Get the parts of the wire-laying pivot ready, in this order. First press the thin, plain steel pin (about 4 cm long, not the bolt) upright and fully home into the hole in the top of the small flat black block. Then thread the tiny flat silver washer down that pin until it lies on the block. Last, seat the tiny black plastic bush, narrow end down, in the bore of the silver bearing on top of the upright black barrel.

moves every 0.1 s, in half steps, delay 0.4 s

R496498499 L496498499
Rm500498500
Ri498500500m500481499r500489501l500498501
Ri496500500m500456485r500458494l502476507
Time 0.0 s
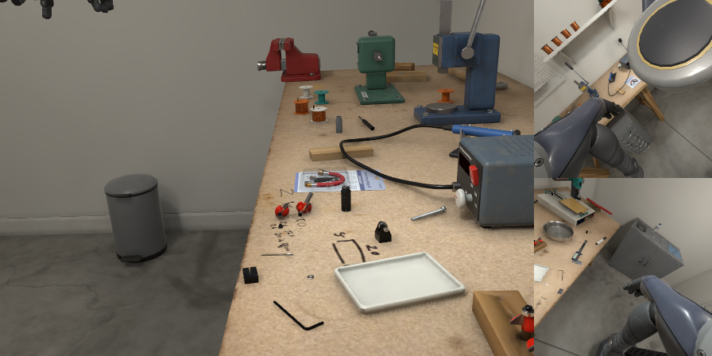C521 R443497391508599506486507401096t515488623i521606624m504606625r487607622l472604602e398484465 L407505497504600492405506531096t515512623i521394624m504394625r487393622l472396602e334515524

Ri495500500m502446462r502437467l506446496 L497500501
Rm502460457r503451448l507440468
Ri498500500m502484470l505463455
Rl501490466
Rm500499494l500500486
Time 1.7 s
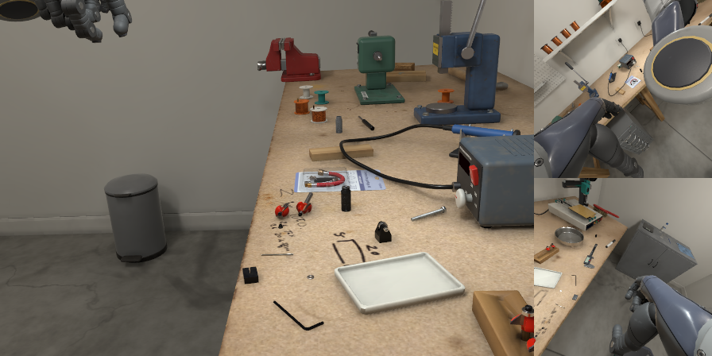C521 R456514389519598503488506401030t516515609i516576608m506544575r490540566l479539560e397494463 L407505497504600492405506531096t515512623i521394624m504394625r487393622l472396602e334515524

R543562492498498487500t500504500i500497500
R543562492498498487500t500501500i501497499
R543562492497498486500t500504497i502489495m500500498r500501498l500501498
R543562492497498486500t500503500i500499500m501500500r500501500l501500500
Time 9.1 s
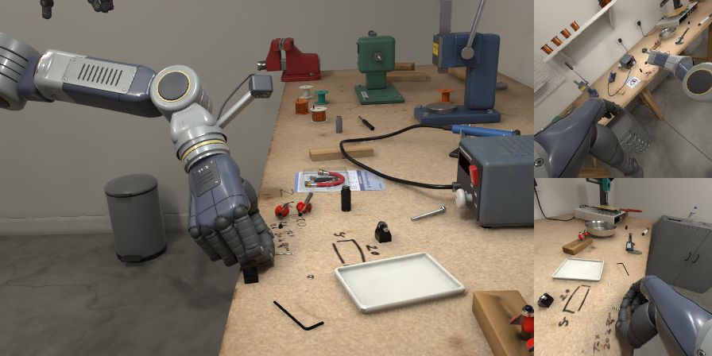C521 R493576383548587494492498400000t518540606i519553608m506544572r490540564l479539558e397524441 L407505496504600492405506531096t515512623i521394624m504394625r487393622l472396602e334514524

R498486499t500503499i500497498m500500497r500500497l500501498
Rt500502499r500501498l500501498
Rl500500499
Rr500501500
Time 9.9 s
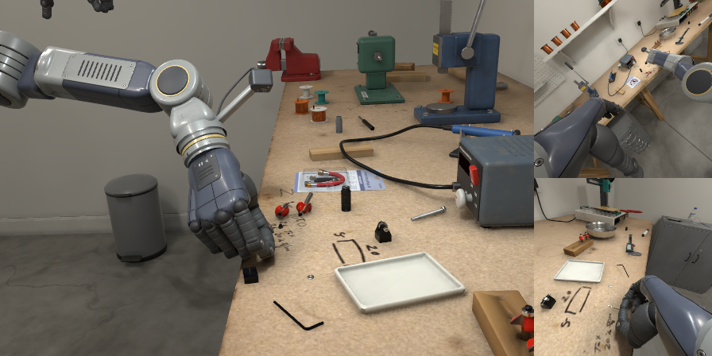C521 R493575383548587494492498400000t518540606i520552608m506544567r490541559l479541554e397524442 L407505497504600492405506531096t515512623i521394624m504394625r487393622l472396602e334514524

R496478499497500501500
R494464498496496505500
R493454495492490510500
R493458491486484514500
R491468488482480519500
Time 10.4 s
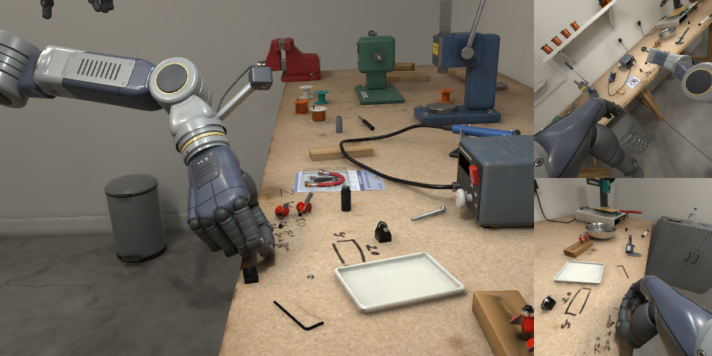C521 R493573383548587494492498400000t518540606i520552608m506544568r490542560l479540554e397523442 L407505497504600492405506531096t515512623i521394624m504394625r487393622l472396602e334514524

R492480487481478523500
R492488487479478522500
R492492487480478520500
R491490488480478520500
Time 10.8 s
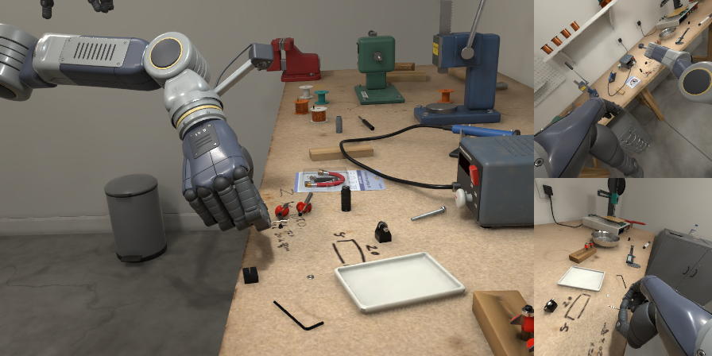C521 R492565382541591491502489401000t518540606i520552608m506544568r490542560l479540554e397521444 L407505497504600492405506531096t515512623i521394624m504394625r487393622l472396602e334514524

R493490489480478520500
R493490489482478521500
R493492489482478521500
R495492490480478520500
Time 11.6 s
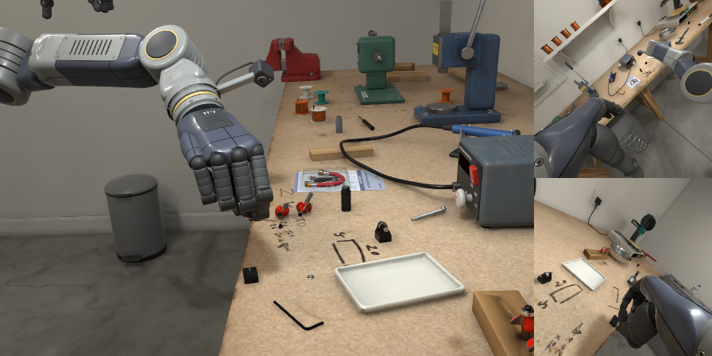C521 R489561375515595472541468415000t518540606i520552608m506544568r490542560l479540554e397523443 L407505497504600492405506531096t515512623i521394624m504394625r487393622l472396602e334514524

R495494492479478522500
R496492494481478523500
R496492494482478521500
R496494494482478521500
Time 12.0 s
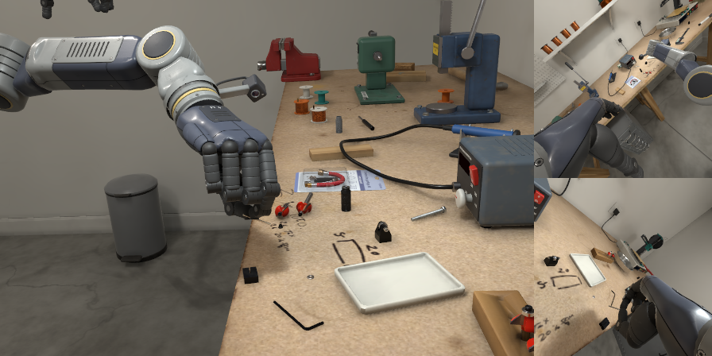C521 R488560373505591460560465428000t518540606i520552608m506544568r490542560l479540554e396525442 L407505497504600492405506531096t515512623i521394624m504394625r487393622l472396602e334514524

R496494494480478520500
R496494494480478520500i500498499r500500501l500500501
R498494495482478521500
R497496497482478521500
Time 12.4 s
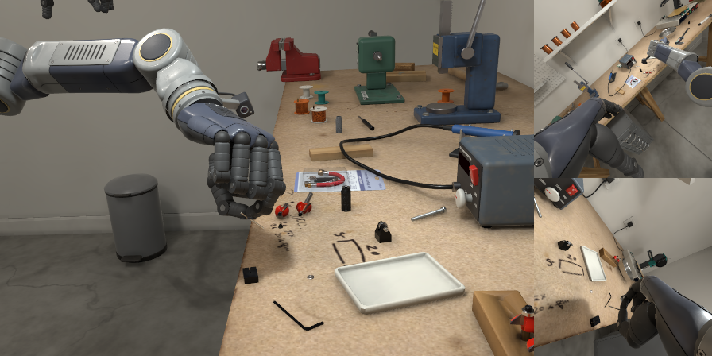C521 R487558371498585447577467445000t518540606i520552608m506544568r490542560l479540554e395526441 L407505497504600492405506531096t515512623i521394624m504394625r487393622l472396602e334515524

R496496499486482516500
R496492492490490509500e505488510
R497492490492494505500e525444543
R496498499493492508500e534418559
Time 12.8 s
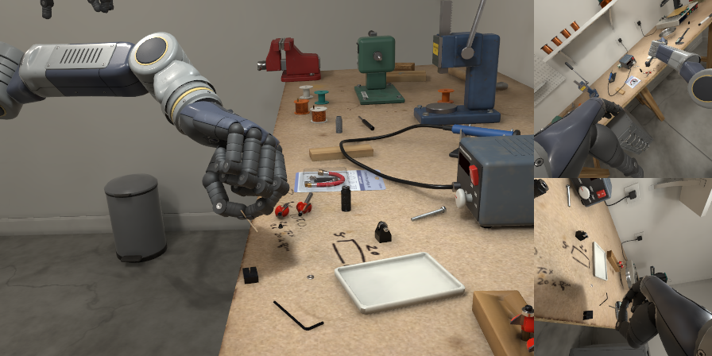C521 R487557369495575434590475464000t518540606i519552608m506544568r490542560l478540555e394527441 L407505497504600492405506531096t515512623i521394624m504394625r487393622l472396602e334515524

R497504509494490511500t501503498e527428544
R494512504489486513500e519450524
R496520499483480517500e515468512
R497528497485482518500e509490499
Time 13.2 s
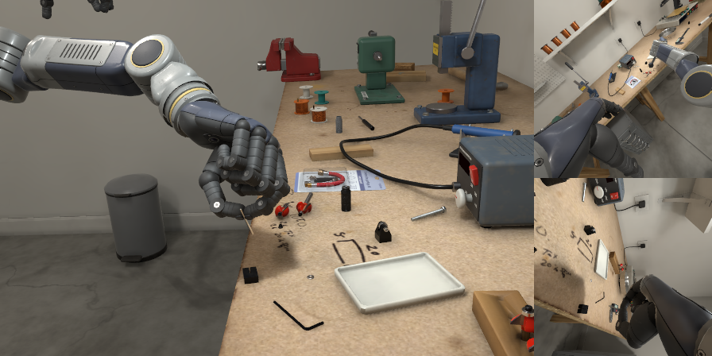C521 R487556367495570428594479472000t518540606i519552608m506544568r490542561l478540555e395522445 L407505496504600492405506531096t515512623i521394624m504394625r487393622l472396602e334514524

R497532497489488513500e501508492
R496528499494492506500e499512491
R496518501e498510493
R496508501e499506496
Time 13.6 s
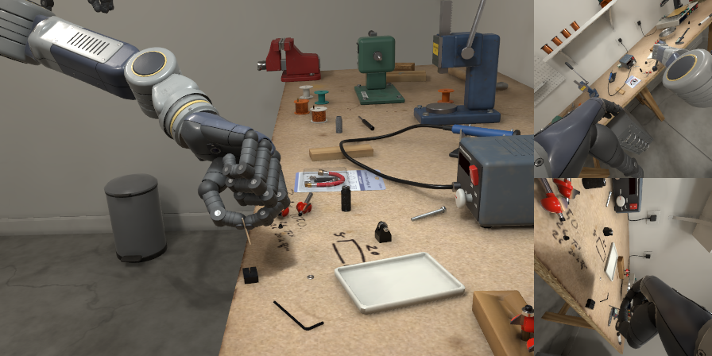C521 R487560368496562421599489487000t518540606i519552608m506544568r490542561l478540555e400510452 L407505497504600492405506531096t515512623i521394624m504394625r487393622l472396602e334515524

R496502501500500500500
hold
hold
hold
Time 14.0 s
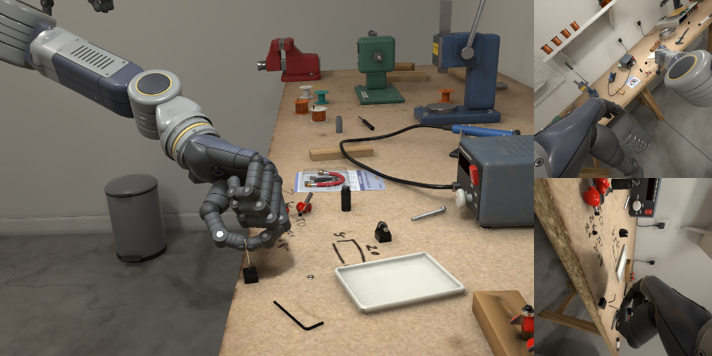C521 R487565368497558419599493492000t518540606i519552608m506544568r490542561l478540555e400511451 L407505496504600492405506531096t515512623i521394624m504394625r487393622l472396602e334514524

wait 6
R498500499499500502500
R500502500497500503500
R499502502497500503500e503500497
R497502501497500503500e505496498
hold
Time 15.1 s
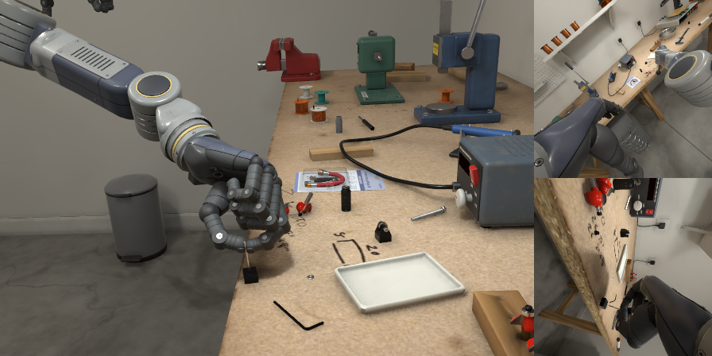C521 R487566368497558419599493492000t518540606i519552608m506544568r490542561l478540555e400511451 L407505497504600492405506531096t515512623i521394624m504394625r487393622l472396602e334515524

hold
hold
R497498501
hold
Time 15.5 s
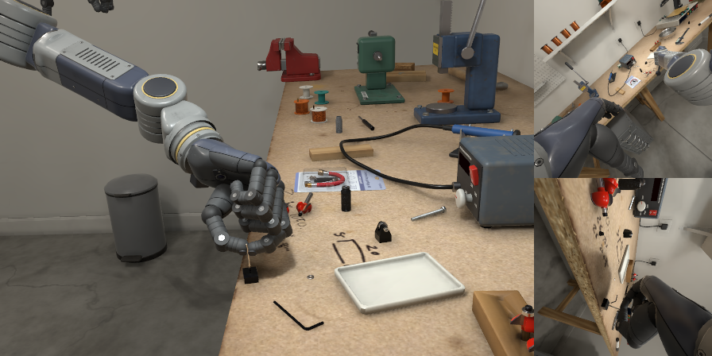C521 R487567368496556417600495492000t518540606i519552608m506544568r490542561l478540555e401511450 L407505496504600492405506531096t515512623i521394624m504394625r487393622l472396602e334515524

hold
hold
hold
R498498499
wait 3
R497498501e504494501
R497500503e504492501
R496498501
hold
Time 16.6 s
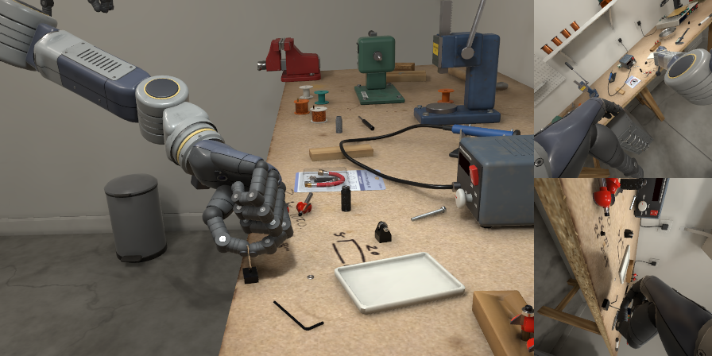C521 R488567368496556417600496492000t518540606i519552608m506544568r490542561l478540555e401511450 L407505497504600492405506531096t515512623i521394624m504394625r487393622l472396602e334515524

hold
hold
hold
hold
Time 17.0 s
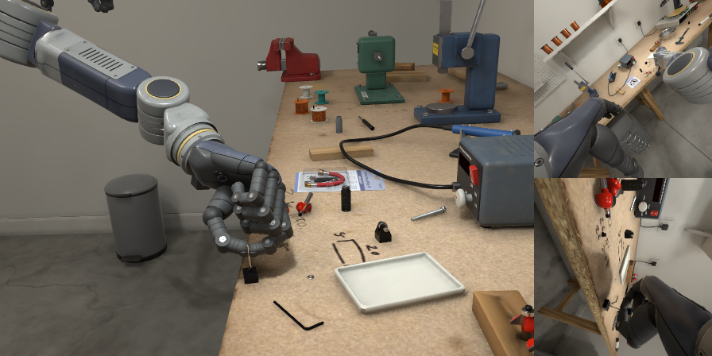C521 R488567368496556417600496492000t518540606i519552608m506544568r490542561l478540555e402510450 L407505497504600492405506531096t515512623i521394624m504394625r487393622l472396602e334514524

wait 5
Re504496499
R498500499
hold
hold
hold
hold
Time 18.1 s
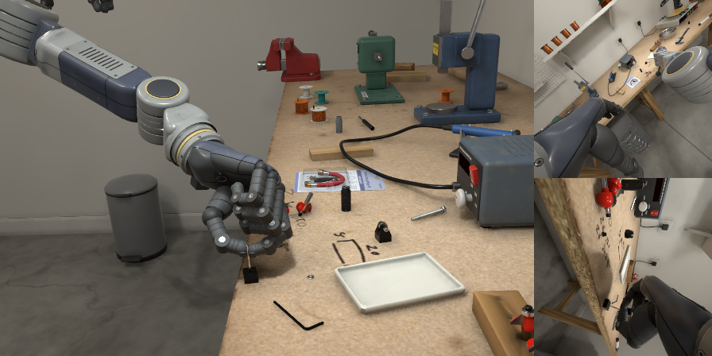C521 R487567368496556417600496492000t518540606i519552608m506544568r490542561l478540555e402510450 L407505497504600492405506531096t515512623i521394624m504394625r487393622l472396602e334515524

hold
Rt500502499
hold
hold
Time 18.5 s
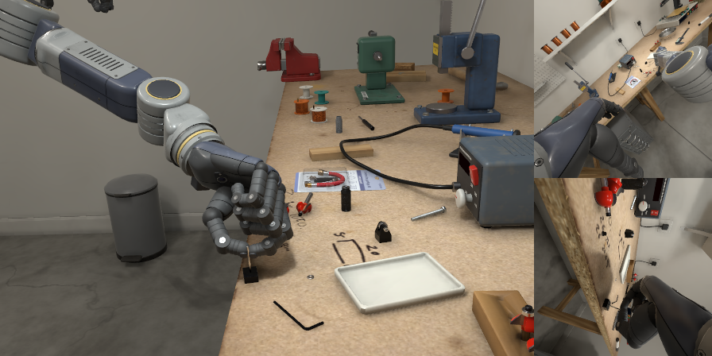C521 R487567368496556417600496492000t518540606i519552608m506544568r490542561l478540555e402510450 L407505496504600492405506531096t515512623i521394624m504394625r487393622l472396602e334515524

R496496501e504494501
R496494501498498499500e504492501
R497496501492500499500e492510499
R497498503485500499500e482530496
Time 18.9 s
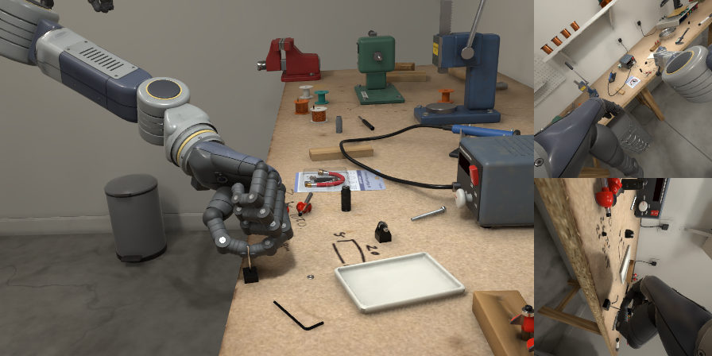C521 R488567368496556417600496492000t517540606i519552608m506544568r490542561l478540555e402510450 L407505497504600492405506531096t515512623i521394624m504394625r487393622l472396602e334515524

R496498505484500498500
R497496503484500496500
R497498503490500498500
hold
